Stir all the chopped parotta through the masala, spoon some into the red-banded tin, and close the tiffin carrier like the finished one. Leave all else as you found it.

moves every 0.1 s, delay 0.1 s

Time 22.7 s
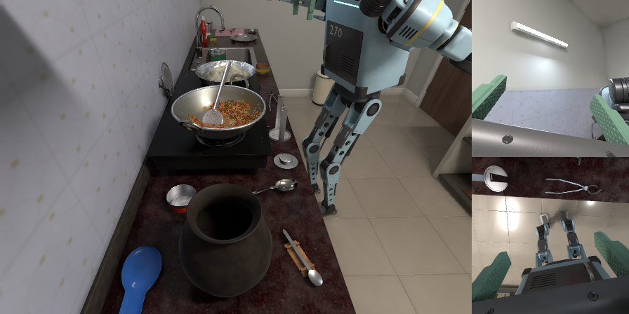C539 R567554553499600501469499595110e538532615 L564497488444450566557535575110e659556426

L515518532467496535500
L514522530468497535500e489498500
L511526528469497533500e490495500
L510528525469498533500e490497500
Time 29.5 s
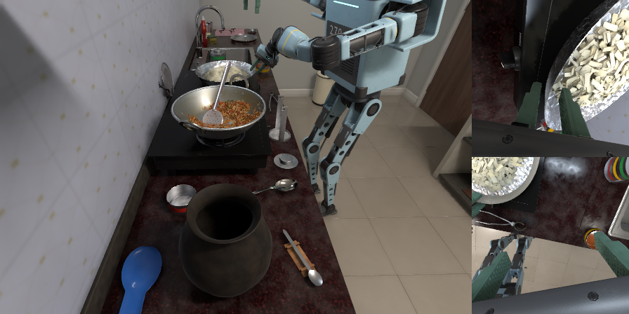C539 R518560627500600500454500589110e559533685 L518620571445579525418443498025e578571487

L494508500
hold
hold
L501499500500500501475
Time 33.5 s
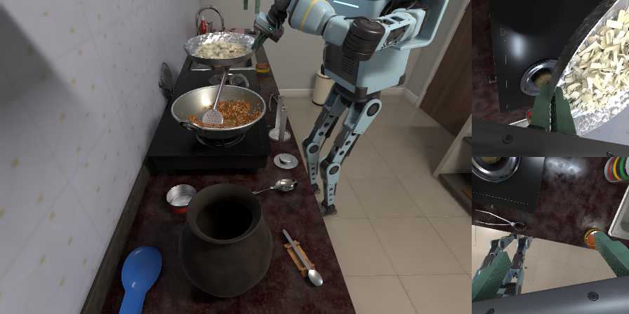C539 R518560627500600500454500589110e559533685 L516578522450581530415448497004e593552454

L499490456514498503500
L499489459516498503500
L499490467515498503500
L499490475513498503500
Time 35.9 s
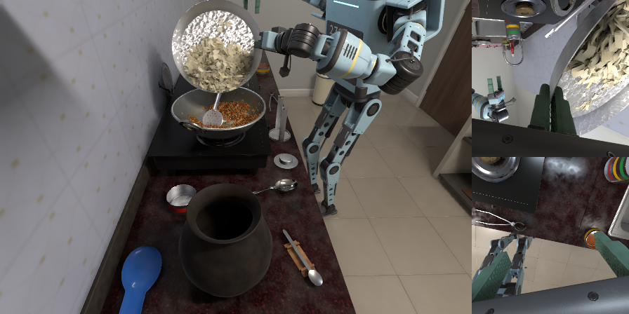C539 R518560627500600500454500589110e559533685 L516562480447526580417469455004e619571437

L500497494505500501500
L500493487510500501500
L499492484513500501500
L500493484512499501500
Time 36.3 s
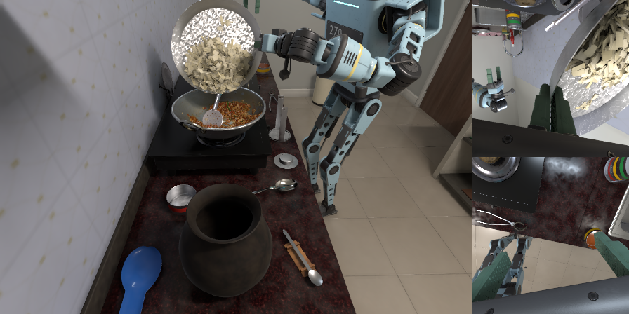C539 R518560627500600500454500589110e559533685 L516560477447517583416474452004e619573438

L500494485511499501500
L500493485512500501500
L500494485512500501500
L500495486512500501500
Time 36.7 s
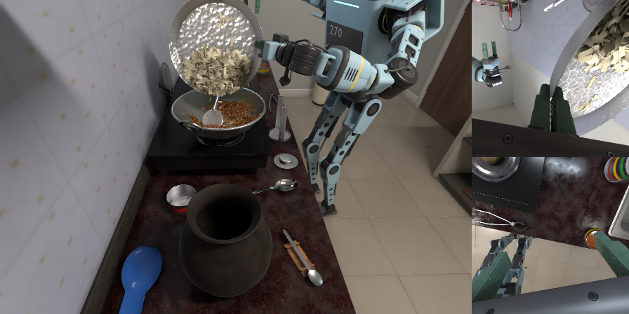C539 R518560627500600500454500589110e559533685 L517557470447500585416483448004e618576439

L500495485512500501500
L500495485512500501500
L500496485512500501500
L500497485512500501500
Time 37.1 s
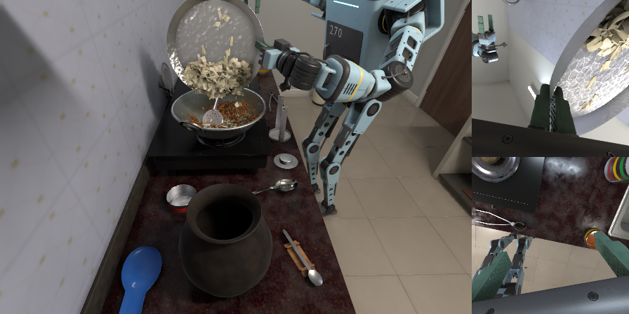C539 R518560627500600500454500589110e559533685 L517556463447484583416493446004e617579441

L500497486512500501500
L500496486512500501500
L500497486512500501500
L500498487512500500500
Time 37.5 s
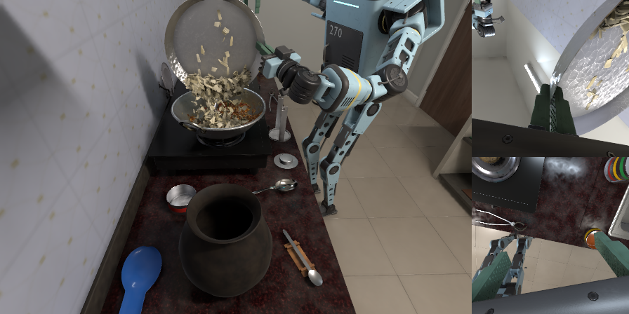C539 R518560627500600500454500589110e559533685 L517554456447468579416503445004e616582444

L500499489512500500500
L500500490513500500500
L500500492513500500500
L500500492512500500500
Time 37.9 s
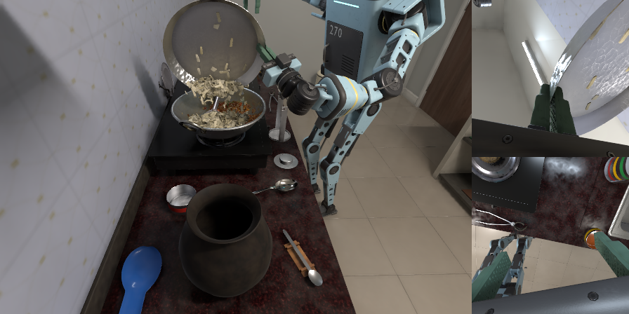C539 R518560627500600500454500589110e559533685 L517554451447453571416514447003e614586446

L500500492512500500500
L500501494512500500500e502508504
L500501495513500500500
L501501496513500500500
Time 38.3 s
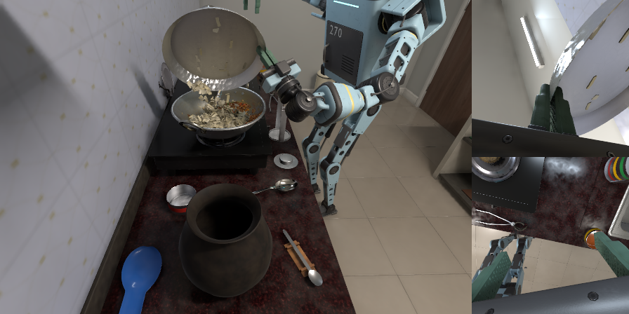C539 R518560627500600500454500589110e559533685 L517554448447441561416523450003e615590448

L500502498514500500500
L500502500516501500500
L500503500516501500500
L500503501515500500500
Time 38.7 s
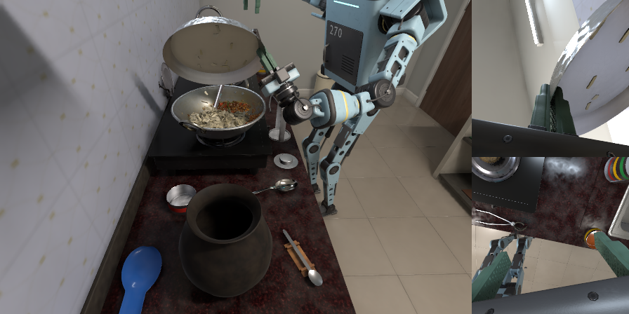C539 R518560627500600500454500589110e559533685 L517555447448428546416534457003e616596452

L501502501512500500500
L501502500508500500500
hold
L500501501501500500500
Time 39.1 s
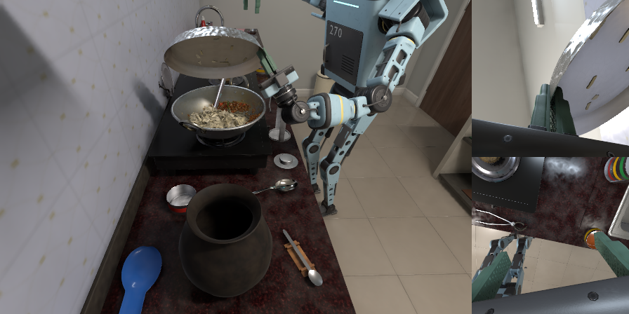C539 R518560627500600500454500589110e559533685 L517557447448422534416540463003e617602457

L500499501
hold
hold
L500500500
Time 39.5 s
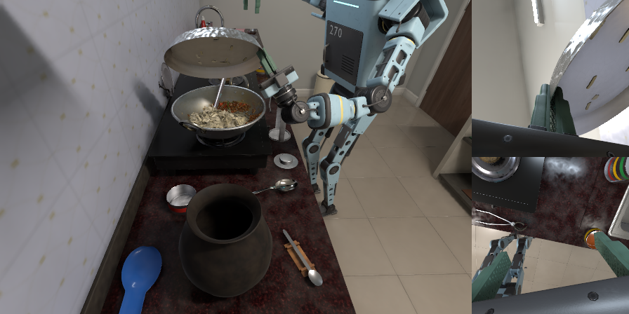C539 R518560627500600500454500589110e559533685 L517557447448422533416540463003e618603457

hold
hold
hold
hold
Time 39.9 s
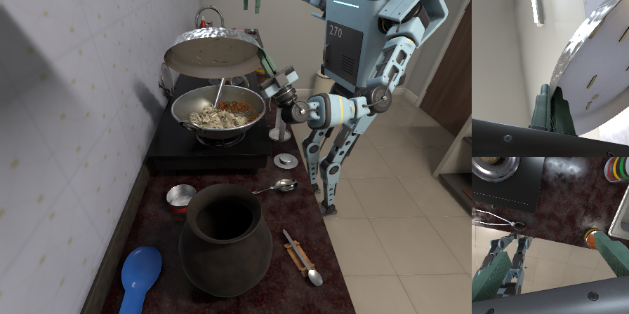C539 R518560627500600500454500589110e559533685 L517557447447422533416540463002e618603457

hold
hold
hold
L500466500
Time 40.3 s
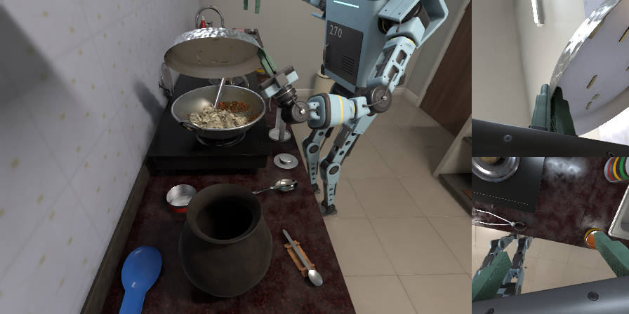C539 R518560627500600500454500589110e559533685 L517557447447422533416540463002e618603457

L500443500
L501489500
L500544500
L498515499
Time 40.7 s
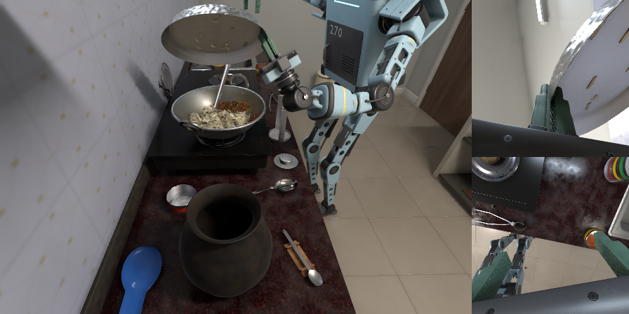C539 R518560627500600500454500589110e559533685 L517549448448422534416540463003e617600455

L499459499
L502486501e500494496
L501543501e502509507
L498515499501500500500e501504502
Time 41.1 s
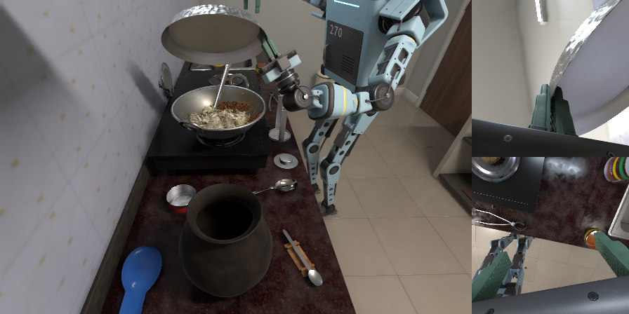C539 R518560627499600500454500589110e559533685 L517549448448422534416540463003e617600455

L498461499
L501489501
L501548502
L499548500
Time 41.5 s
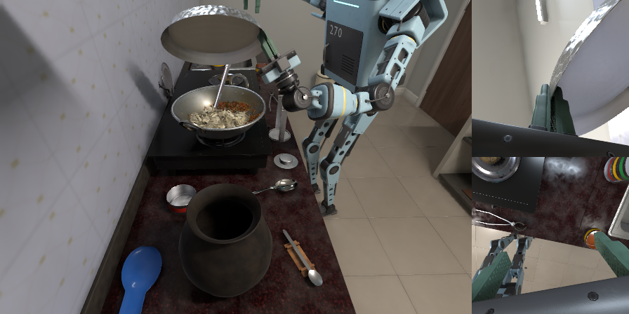C539 R518560627500600500454500589110e559533685 L517549448448422534416540463002e617600455

L499512499
hold
L501500501
hold
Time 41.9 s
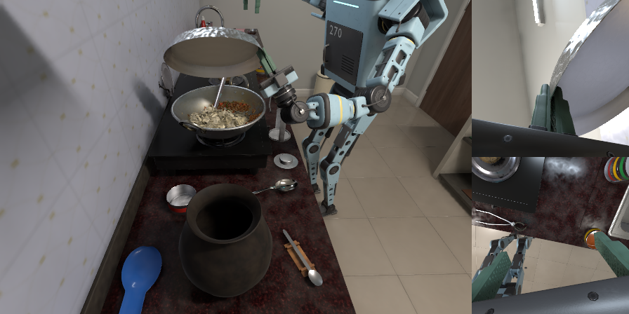C539 R518560627500600500454500589110e559533685 L517556447448421533416540463002e617603457

hold
hold
hold
hold
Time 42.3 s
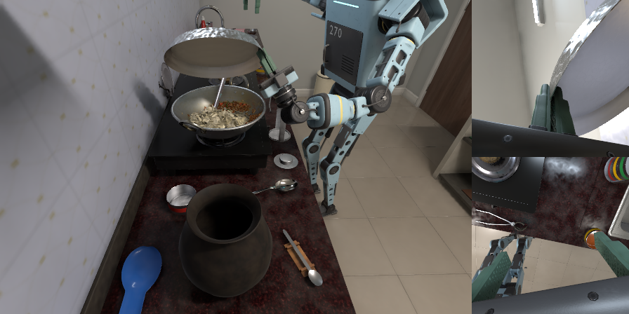C539 R518560627500600500454500589110e559533685 L517557447448421533416540463002e617603457

hold
hold
hold
hold
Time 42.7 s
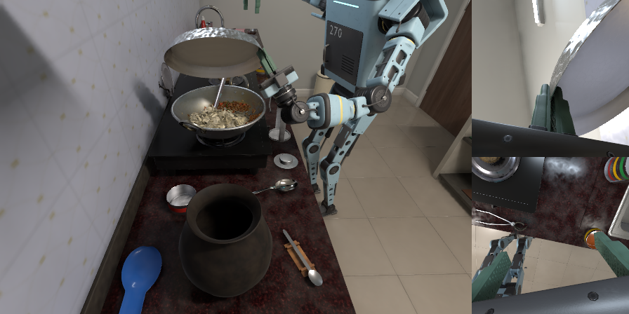C539 R518560627500600500454500589110e559533685 L517557447448421533416540463002e617603457

hold
hold
hold
hold
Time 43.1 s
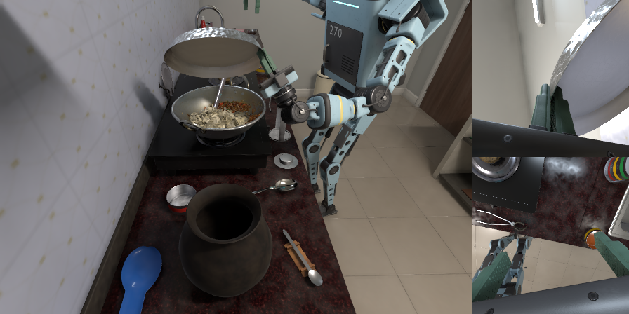C539 R518560627500600500454500589110e559533685 L517557447448421533416540463002e617603457

L500498503497500500500
L500496506493500500500
L500494509489500500500
L500492513484500500500
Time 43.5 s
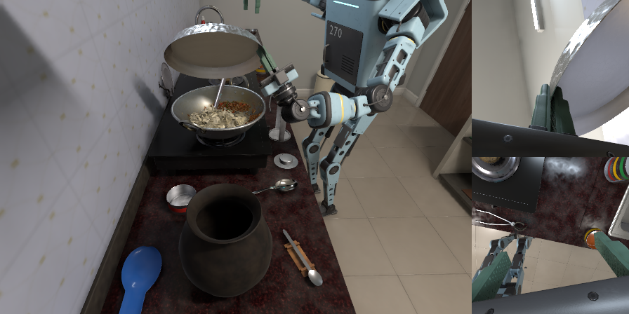C539 R518560627500600500454500589110e559533685 L517555449448424539416538461002e617602456

L500489517479500500500
L501487520475500500500
L501488523473500500500
L500490525473500500500
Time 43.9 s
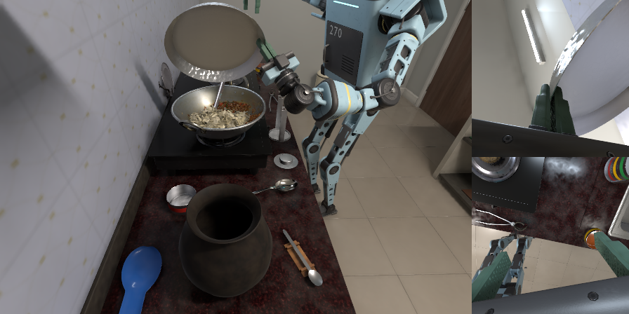C539 R518560627500600500454500589110e559533685 L517550457447441562416523450002e618595450

L500495528473500500500
R500500500 L500499531472500500500
L500503535472500500500
L501506538472500500500
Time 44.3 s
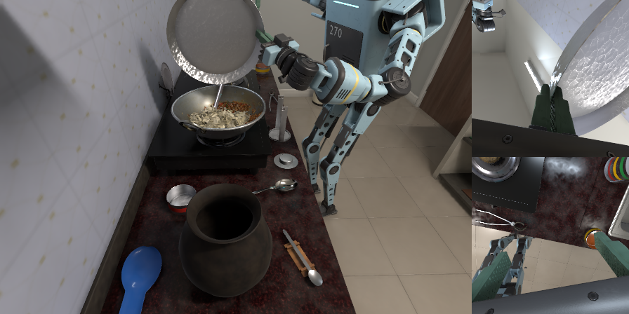C539 R518560627500600500454500589110e559533685 L517549470447472580417501445002e619584443

L500509539473500500500
L500509540472501500500
L500509539472501500500
L500509538473500500500e493470495
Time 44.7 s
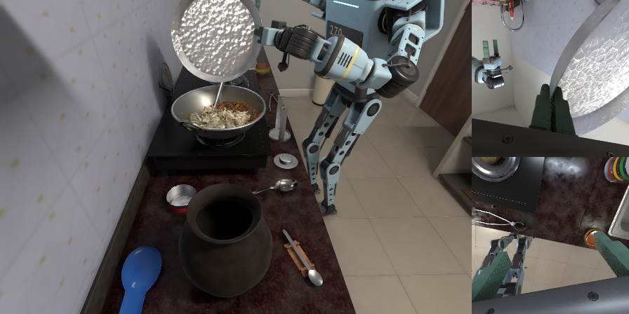C539 R518560627500600500454500589110e559533685 L516553488447508585416479450002e618575439

L500511538473500500500
L501512535473500500500
L500515535472500500500
L500519534472500500500
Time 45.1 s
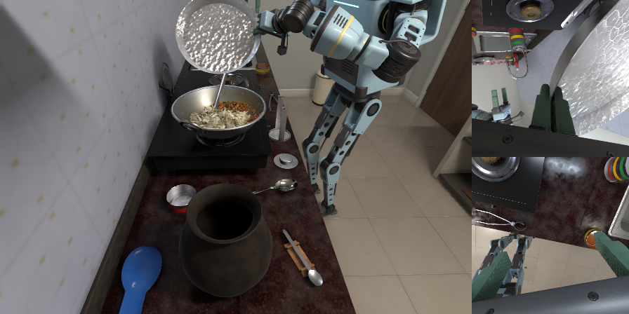C539 R518560627500600500454500589110e559533685 L516558504447542574416461462002e614562438

L500523532472500500500
L500526531473500500500
L500525534475500500500
L501523538477500501500
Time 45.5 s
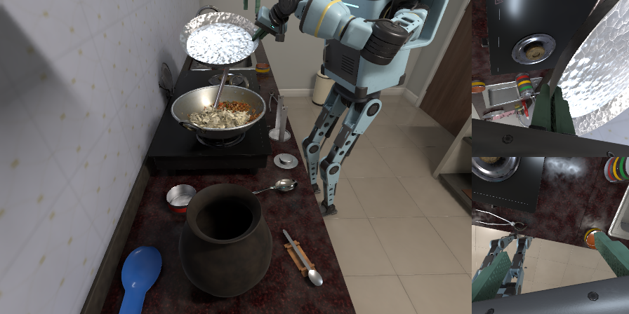C539 R518560627500600500454500589110e559533685 L516569519448569550415450481002e604551444

L501518542481500501500
L502514546486500500500
L502509549491500500500
L503506550495500500500
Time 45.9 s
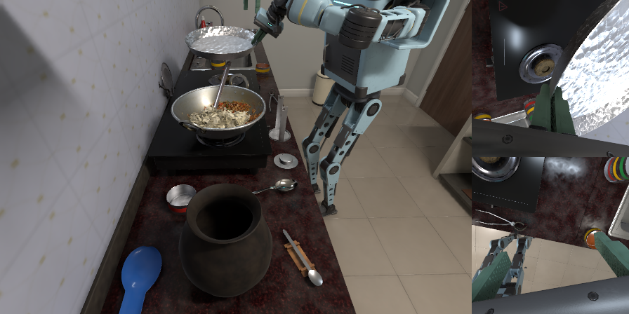C539 R518560627500600500454500589110e559533685 L516576538448580530415447494002e590545458

L503505551497500500500
L503508550498500500500e480495540
L503516546498501501500e484500537
L502527541498501501500
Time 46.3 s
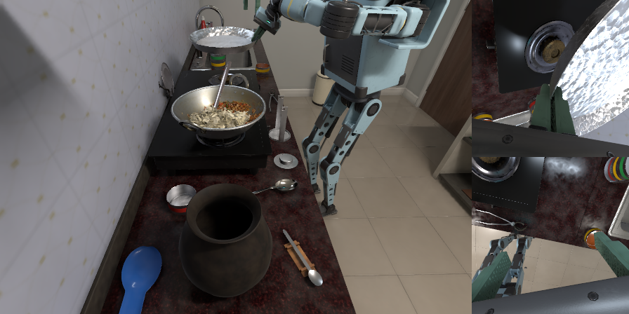C539 R518560627500600500454500589110e559533685 L517580560448582526415447497002e580542475

L502538528
L501546515500500500500
L500550506
L501550502
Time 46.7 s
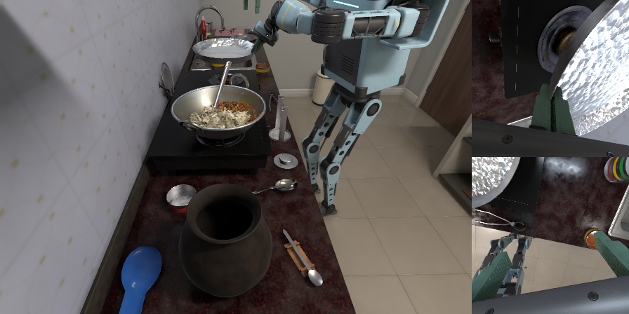C539 R518560627500600500454500589110e559533685 L517598571448582525415447498002e576549486

L501544500
L501536500
L500527500
L500521500
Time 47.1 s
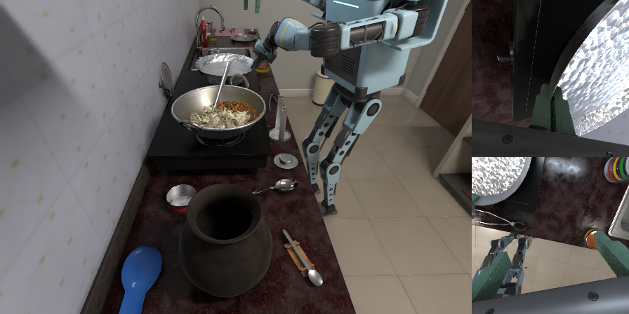C539 R518560627500600500454500589110e559533685 L518616571448582525415447498002e576561488

L500516500
L500513500
L500508500
hold
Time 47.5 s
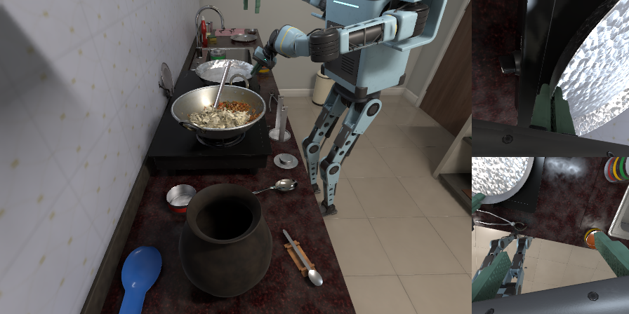C539 R518560627500600500454500589110e559533685 L518623571448582525415447498002e576565489

hold
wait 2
L501500500500500500538
hold
hold
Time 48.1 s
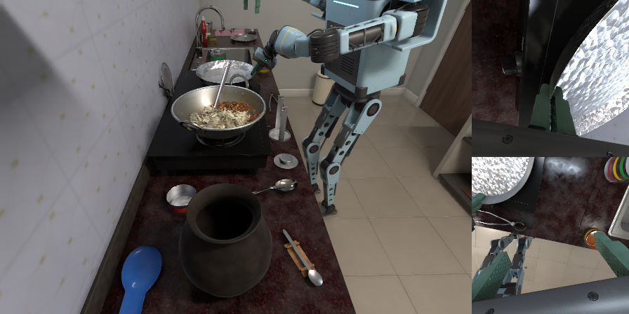C539 R518560627500600500454500589110e559533685 L518623571448582525415447498011e577566489

hold
hold
hold
L501499500
L505492498
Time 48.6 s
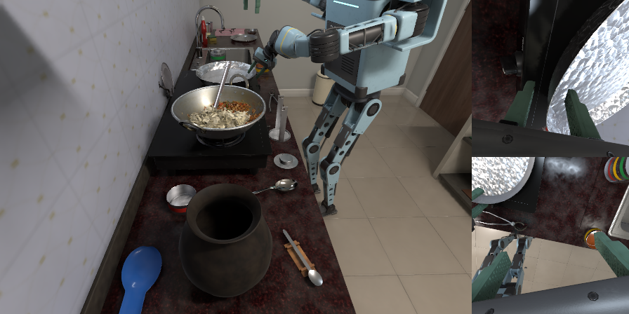C539 R518560627500600500454500589110e559533685 L518623571448582525415447498040e577566489

L509484494
L516474488499502500500e502480482
L522468482498504499507
L523468474496509498500
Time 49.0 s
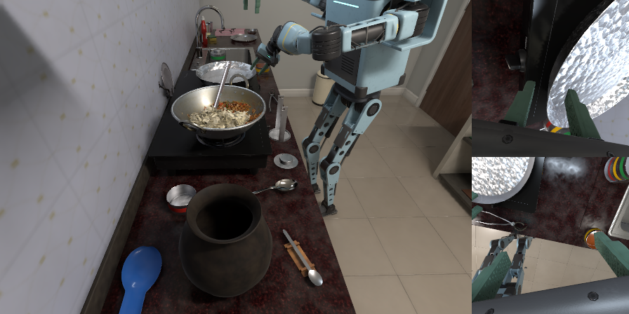C539 R518560627500600500454500589110e559533685 L522616569449582525415447500040e577561484

L522472468494515497510
L521474465492518497500
L521476463492519497507
L521476462492520497500
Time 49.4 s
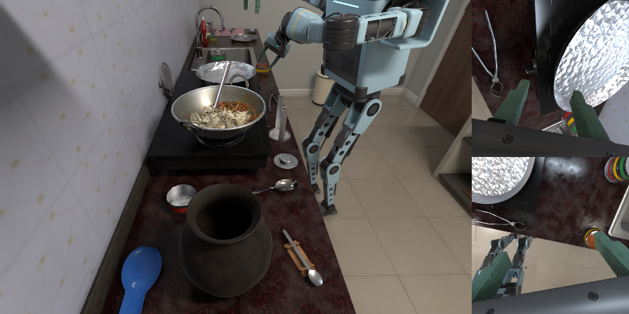C539 R518560627500600500454500589110e559533685 L532603556456586527416450520055e582550469

L521475461491520497507
L521475461491520496500
R501500499 L521475461491520496506
R504501491 L521476462491520497500
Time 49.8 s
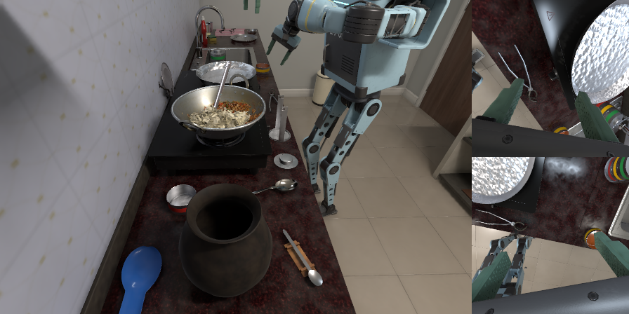C539 R518560627500600500454500589110e559533685 L542592539469591528424458550069e593541455

R508501481499499502500 L521476461492520497507
R513502469498498503500 L520476461492519496500
R518503459497497504500 L520475461491519496507
R521503453497497505500e489492483 L520475461491519497500e524487485
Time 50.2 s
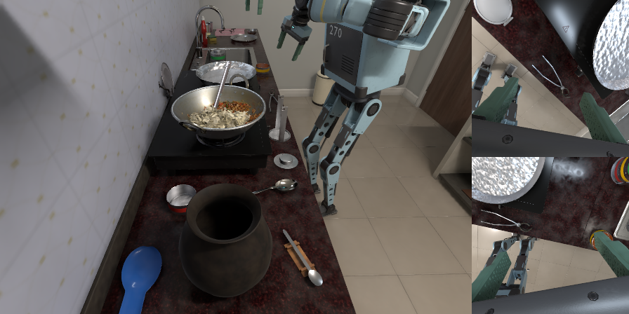C539 R521561619497600499453500588110e557533683 L551581523480595524441469575082e603536446

R522503451496497505500e487490479 L521475460492520497507e525487486
R522503451496496505500e486490476 L521474460492520496500
R522505451497496505500e484491472 L521475459491520496507
R522502452497497505500e484490468 L519474460491519497500
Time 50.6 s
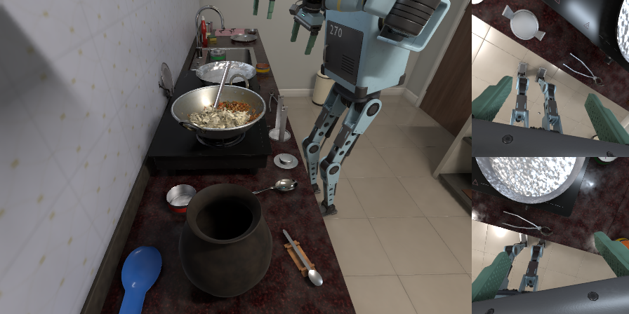C539 R531563598489599493448500586110e551529674 L561570506491598516465481592096e614531439

R522503451496497504500e485490465 L519475461491519497505
R521503453496497504500e487490464 L518477463492518497500
R519502458497497505500e490490465 L516479468493515497500
R515503467497497504500e493492471 L512485476495511497500
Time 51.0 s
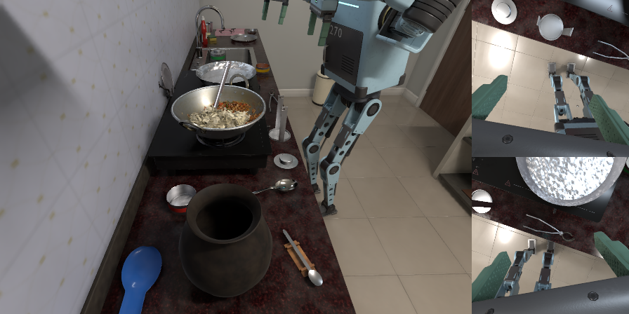C539 R540564577483598488445500583110e545524658 L570559489497600506493494600108e623528435

R509501479e496496481 L507491485497507498500
R504501490 L503496493498504499500
hold
hold
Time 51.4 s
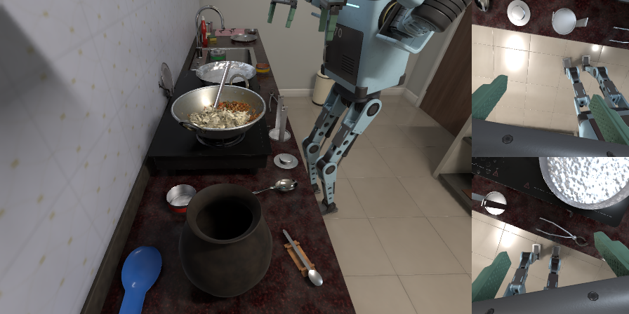C539 R545564566479597485443500582110e542522649 L573555481500600501505499600108e627527434

hold
hold
B501502499
B502506497
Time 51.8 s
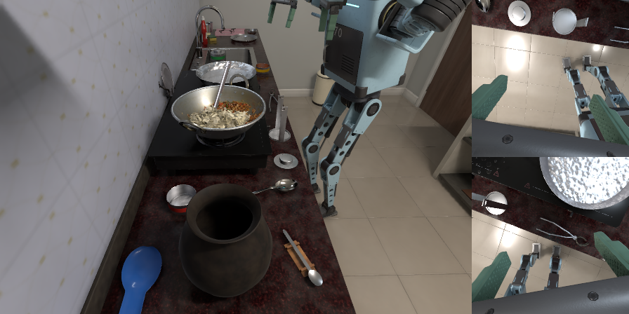C539 R545565566479597485443500582110e542522649 L573555481500600500505500600108e627527434

B504510495
B505514493
B507517491
B509521490
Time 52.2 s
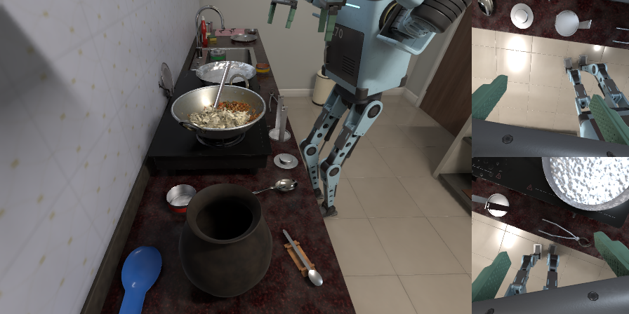C539 R545565563479597485444500583110e543522646 L572555477500600500507500600108e625527430

B510524488
B511527486
B512530485
B512532485
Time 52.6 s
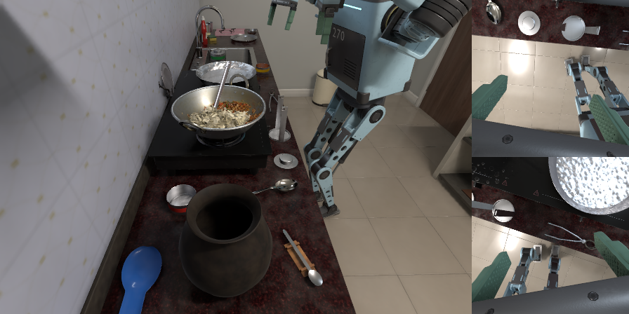C539 R543565555479597486447500585110e545522639 L567555468500600500511500599108e618527420

B513533483
B514534482
B515537481
B516537481
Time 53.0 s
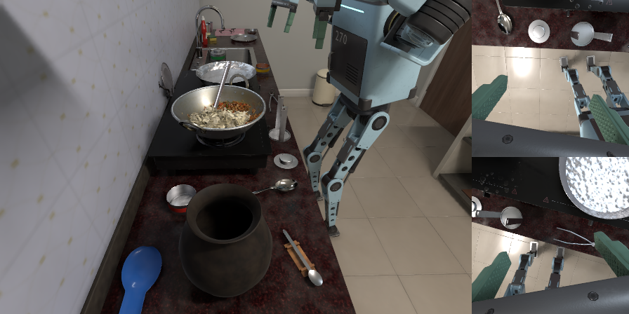C539 R541564544478597487452500588110e547522628 L560555456500600500516500599108e609527405

B516537481
B515537482
B514537482
B514536482
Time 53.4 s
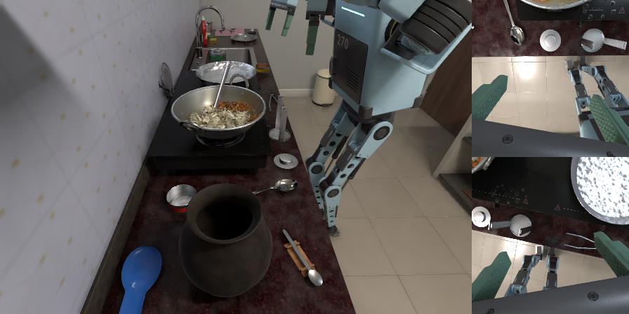C539 R538565531477597489457500590110e549522615 L552555443501600500522500598108e598527389

B514534483
B513532484
B512530485
B511527486
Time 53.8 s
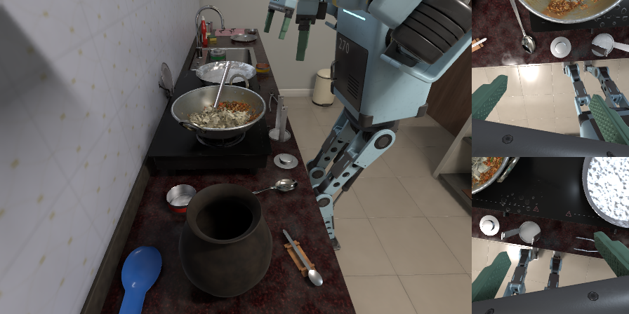C539 R535565520477597490462500592110e550522603 L544555431501600500527500596108e587527375

B510525487
B509521489
B508518491
B506515493
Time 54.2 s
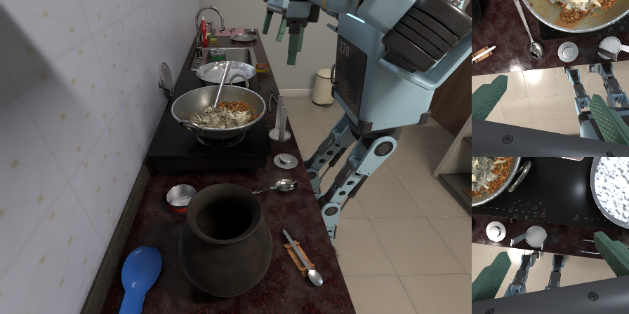C539 R532564513476597491465500594110e550522595 L538555424501600500530500595108e578527366

B504511495
B502507496
R501500501500500501500
hold
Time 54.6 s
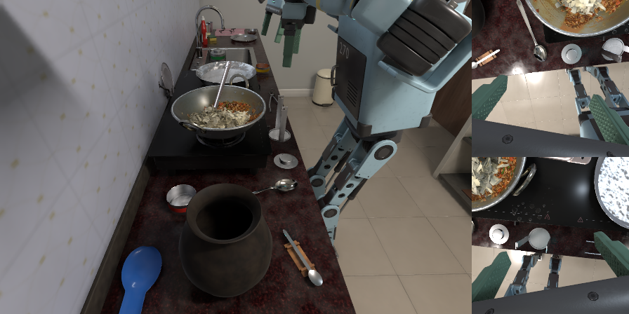C539 R531565510476597491467500594110e550522591 L535555421501600500532500595108e574527361

hold
hold
hold
R498501500497501500500
